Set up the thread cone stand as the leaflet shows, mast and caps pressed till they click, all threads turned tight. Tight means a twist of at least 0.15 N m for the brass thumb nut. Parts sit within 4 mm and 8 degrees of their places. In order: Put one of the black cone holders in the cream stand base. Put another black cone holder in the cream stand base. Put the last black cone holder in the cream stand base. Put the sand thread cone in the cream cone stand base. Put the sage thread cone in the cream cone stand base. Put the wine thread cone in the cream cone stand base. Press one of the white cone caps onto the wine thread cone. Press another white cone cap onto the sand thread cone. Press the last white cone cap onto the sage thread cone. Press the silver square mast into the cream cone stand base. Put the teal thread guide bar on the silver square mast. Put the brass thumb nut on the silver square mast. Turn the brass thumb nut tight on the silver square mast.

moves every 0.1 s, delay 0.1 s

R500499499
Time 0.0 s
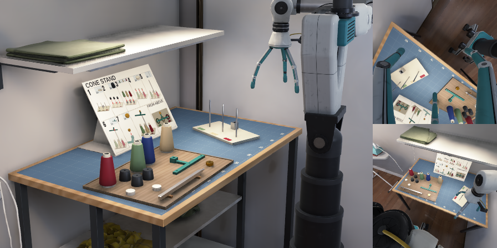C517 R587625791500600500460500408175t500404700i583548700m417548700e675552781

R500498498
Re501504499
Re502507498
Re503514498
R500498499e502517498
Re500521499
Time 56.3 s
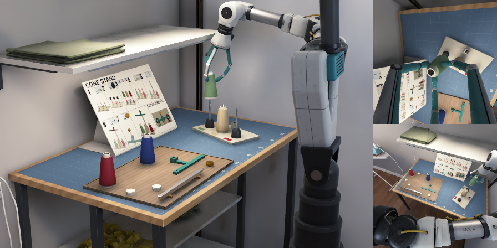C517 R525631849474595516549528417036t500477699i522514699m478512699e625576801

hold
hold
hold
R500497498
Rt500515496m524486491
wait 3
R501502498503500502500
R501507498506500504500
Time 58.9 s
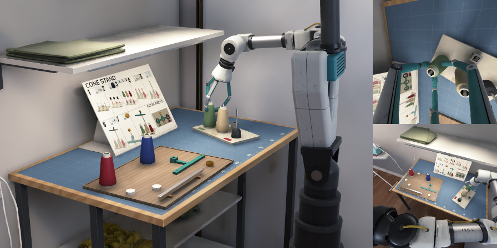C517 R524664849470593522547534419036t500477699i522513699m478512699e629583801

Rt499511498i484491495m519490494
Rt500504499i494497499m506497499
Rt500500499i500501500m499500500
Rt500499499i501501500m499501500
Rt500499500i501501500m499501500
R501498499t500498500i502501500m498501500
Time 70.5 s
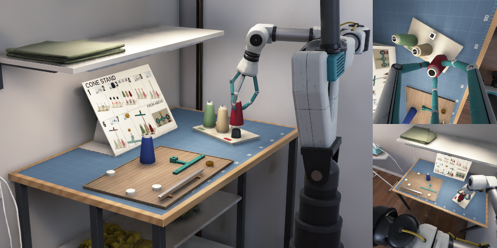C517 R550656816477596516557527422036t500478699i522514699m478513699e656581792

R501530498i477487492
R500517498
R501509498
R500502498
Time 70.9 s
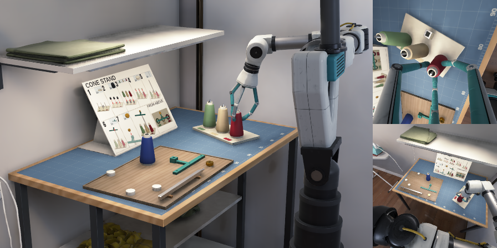C517 R550664815476596516557527422036t500478699i522514699m478513699e655581792

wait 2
Rt500511497i483490494m518491494
R500500499500501500500t500504499i494496498m506497498
Rt500499500i501500500m499500500
R500499499500500500500t500499500i501501500m499501500
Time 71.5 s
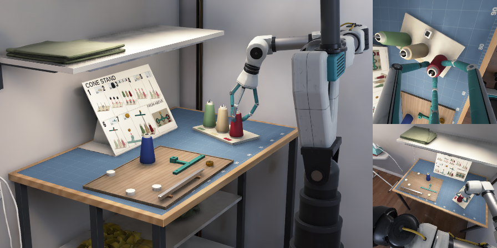C517 R550664815476596516556527422038t500477699i523514699m478513699e655581792

R500498498t500498500i501501500m498501500
R500495498t500498500i501501500m498501500
R500485494t500493500i504502500m495502500
R498476487t500493500i505502500m496502500
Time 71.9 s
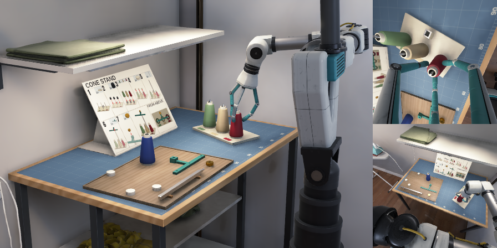C517 R550663815476596516557527422045t500473699i526516699m474515699e655581792

R489472471499500499500i503501500
R479475455499500498500
R469482442498500497500
R463490436498500496500
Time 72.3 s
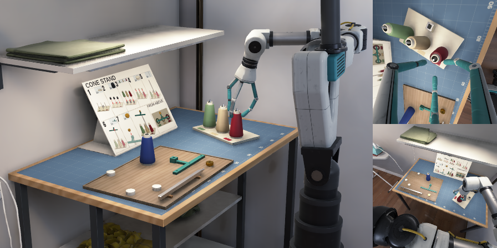C517 R546656804477596515557526422053t500468699i529517699m472516699e651581794

R461495432497500496500
R460498431497500496500
R460500431497500496500e436500517
R461501431497500496500e430498513
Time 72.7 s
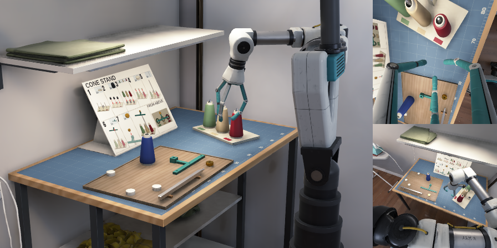C517 R534655784482598512558521421053t500468699i529517699m472516699e632581800

R461502432498500496500
R461503431498500496500t500499500
R460505431497500497500
R460506431497500497500
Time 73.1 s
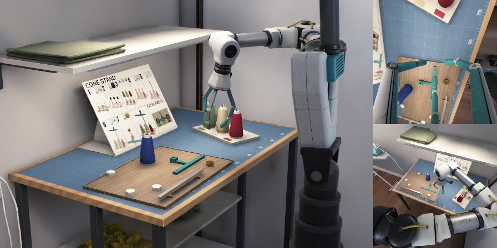C517 R522657763486598510558517421053t500467699i529517699m472516699e608581802

R460507431497500497500
R461508431497500497500e421505483
R461510432497500497500e422506477
R461511432497500497500e425507473
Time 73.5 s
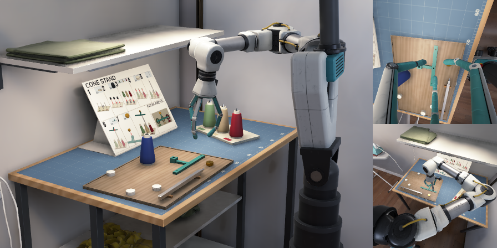C517 R511660742490599507559512420053t500467699i529517699m472516699e582582797

R461513432497500497500e429510469
R461514432497500497500e431511464
R461515432497500497500
R461515432498500497500
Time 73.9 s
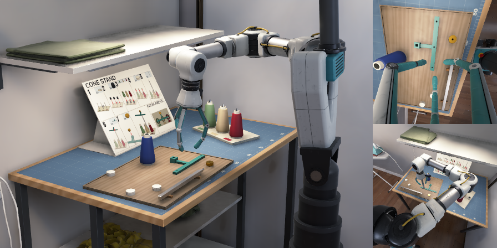C517 R499664721494600505559507420053t500467699i529517699m472516699e560585786

R462516433498500497500
R462517433497500497500
R462518434497500497500
R464519437497500498500
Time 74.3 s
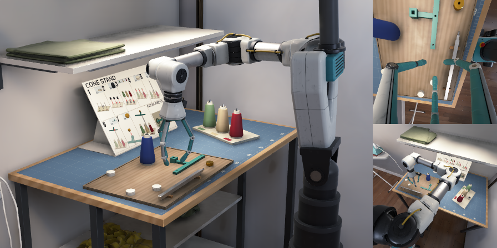C517 R488669701498600502559503420053t500467699i529517699m472516699e542590770

R470521447498500498500
R477521459
R487516475
R493509487
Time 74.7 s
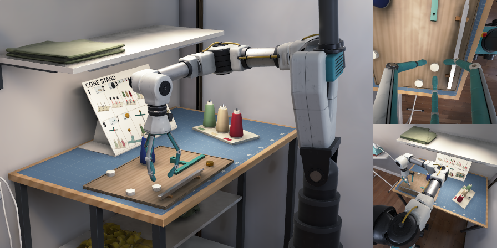C517 R480676686501600501559500420053t500467699i529517699m472516699e532595757

hold
hold
hold
hold
R501506499t500502500i498499500m502499500
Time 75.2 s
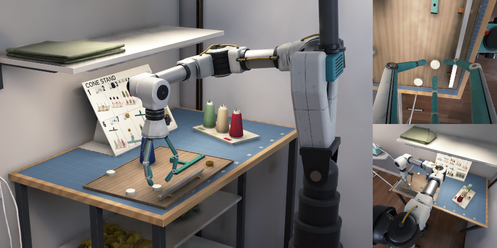C517 R479677685500600500559500420053t500467699i529517699m472516699e532595756

R501514499t500504500i496498500m504498500
R501519500
R501518499t500504500i497498500m504498500
R501512499t500504500i497498500m503498500
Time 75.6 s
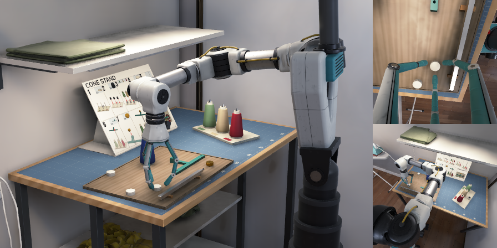C517 R479682686500600500559500420045t500471699i525515699m476514699e532598756

Ri497498500m503498500
Rt500504501i497498501m503498501
Rt500503501i497498501m503498501
Rt500504500i496497500m504498500
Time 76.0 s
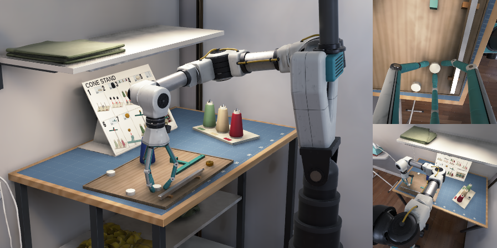C517 R479683685500600500559500420036t500476700i522513700m479512700e532599756

Rt500506500i495497500m505497500
Ri495497500m505497500
Rt500505500i495497500m504497500
R501498500t500502499i498499499m502499499
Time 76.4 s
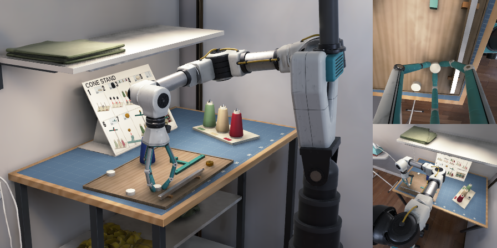C517 R479683685500600500559500420027t500481700i518510700m483510700e532599756

R503491505t500508497i491495496m510494496
R508482513t500514495i483490493m517490493
R517475528t500517494i479487491m522487491
R526474543i480488492
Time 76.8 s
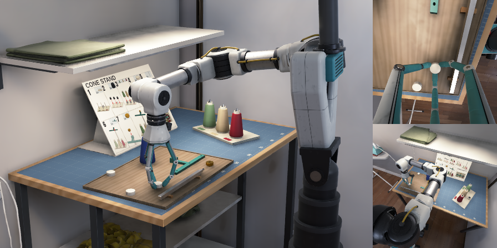C517 R481680689500600500559500420023t500483699i516509699m484510699e534597759

R533476555e540483551
R536478562
R538481564
R539482564
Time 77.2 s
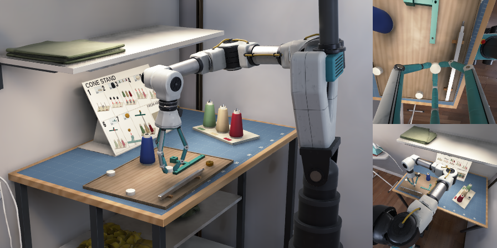C517 R491673707499600500559501420023t500484698i516509699m484510699e547592775

R539482564
R539483565500500499500
R539483565i479490492m521486491
R539483565
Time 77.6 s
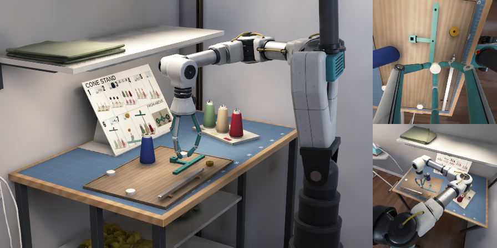C517 R502668727499600500559500420023t500484698i516509699m484510699e566588789

R539482565e569487530
R538482565
R538482565
R538483564
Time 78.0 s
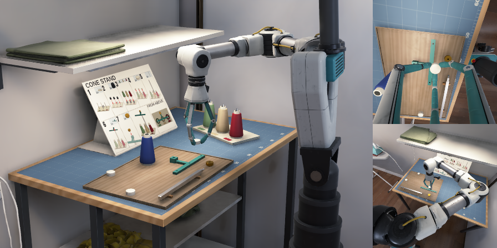C517 R513663748500600500559500420023t500484698i516510699m484509699e587585798

R539482564i480489493m521488492
R539483565
R539483565
R539483565
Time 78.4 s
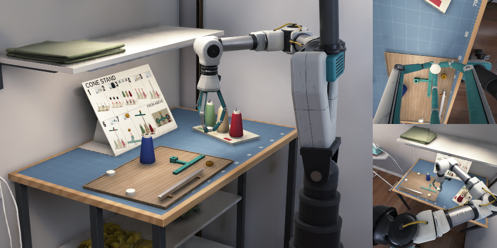C517 R524658768500600500559500420023t500484698i516510699m484509699e607583802

R539482565
R539482565
R539482565
R538483565
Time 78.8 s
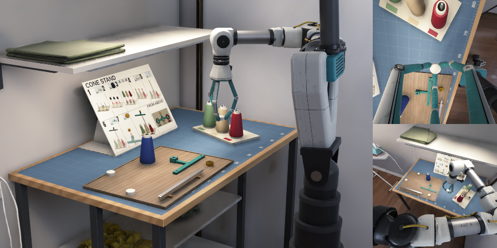C517 R536653789500600500559500420023t500484698i516510699m484509699e624582801

R538484564
R537487562
R532494553t500514495m522487491
R526501541
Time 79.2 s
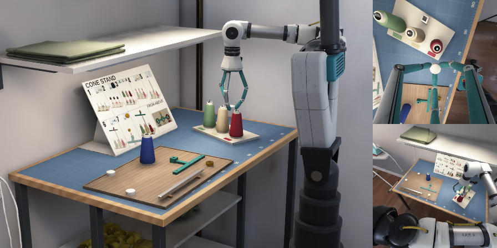C517 R546649809500600499559500420023t500484698i516510699m484509699e635581799

R516503525
hold
hold
hold
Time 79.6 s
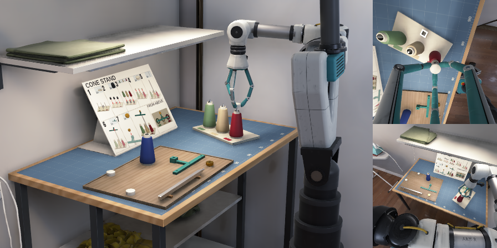C517 R550650815500600500559500420023t500484698i516510699m484509699e638581799

hold
R501500499
R501502500
R501505500
R500508500
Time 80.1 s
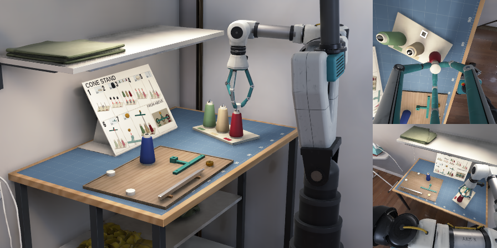C517 R550651816500600500559500420023t500484698i516510699m484509699e638581799

R500509499
R500508499
R501506499
hold
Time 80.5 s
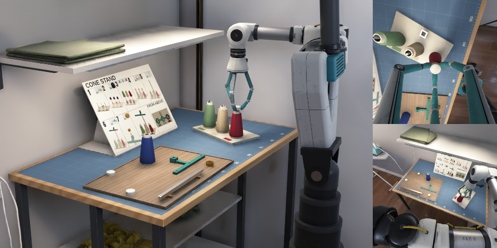C517 R550654816500600500559500420023t500484698i516510699m484510699e638582799

hold
Rt500513496i480488492
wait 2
R500502499
R500504499
R501506499
R501508499
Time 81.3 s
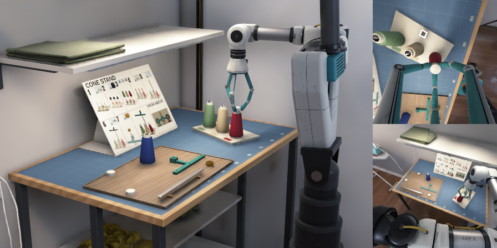C517 R550654816500600500559500420023t500484698i516509699m484509699e638582799

hold
hold
R501503500
R501500500
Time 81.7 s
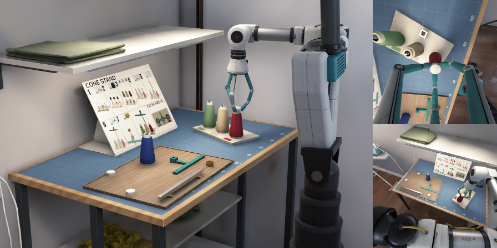C517 R550655816500600500559500419023t500484698i516509698m484509699e638582799

R501497499
R501496499
R501496499
hold
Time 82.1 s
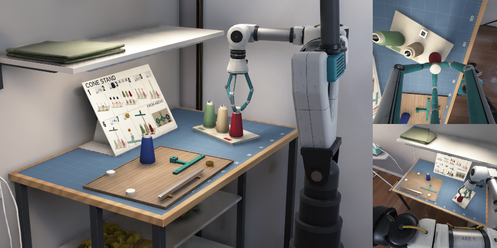C517 R550655816500600500559500420023t500484698i515509699m484509699e638582799

R500496499
hold
hold
Rt500507499i490495497m512494496
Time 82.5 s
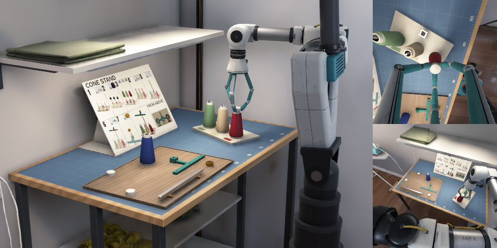C517 R550654816500600500559500420023t500483698i516510699m484510699e638582799

Rt500499500i499500500m500499500
Ri501500500m499500500
Rt500498500i501500500m499500500
R501496499i502500499m499500499
R500494497500499500500t500497499i502501499m498501499
